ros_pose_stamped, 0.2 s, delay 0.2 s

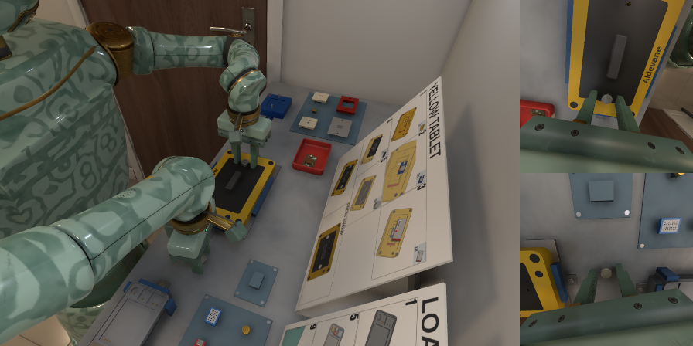R 435 -59 21, -1 0 -100, 14 -99 0, 34. L 430 207 43, -1 -1 -100, -100 8 1, 34. Camera 646 -330 565, -23 68 -70, 95 31 -1
right_pose: {position: {x: 0.4351, y: -0.0588, z: 0.0206}, orientation: {x: -0.998, y: -0.070, z: 0.004, w: 0.001}}
right_gripper: {position: 0.0339}
left_pose: {position: {x: 0.4298, y: 0.2066, z: 0.0430}, orientation: {x: 0.677, y: -0.736, z: -0.001, w: 0.007}}
left_gripper: {position: 0.0336}

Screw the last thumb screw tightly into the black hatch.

right_pose: {position: {x: 0.4356, y: -0.0587, z: 0.0201}, orientation: {x: -0.998, y: -0.070, z: 0.004, w: 0.001}}
right_gripper: {position: 0.0089}
left_pose: {position: {x: 0.4297, y: 0.2065, z: 0.0430}, orientation: {x: 0.677, y: -0.736, z: -0.001, w: 0.007}}
